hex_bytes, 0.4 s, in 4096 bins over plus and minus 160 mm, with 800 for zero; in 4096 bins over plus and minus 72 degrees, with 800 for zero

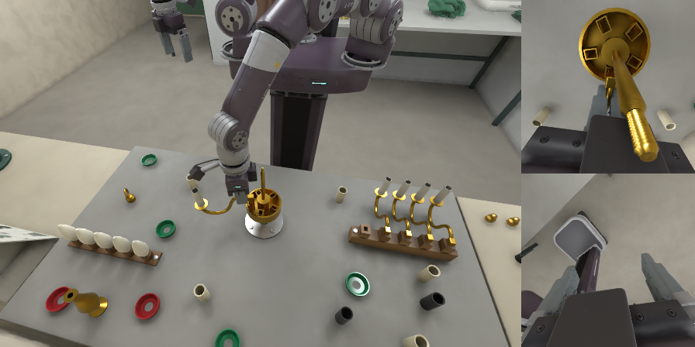R -287 345 833, 1 100 0, -77 1 63, 94. L -64 525 366, 3 100 0, 10 -1 -100, 9. Base. Camera 670, -2 76 65, 100 3 0

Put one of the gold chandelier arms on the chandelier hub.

7FE8058018008008000008018008478027F7800FFF800800800
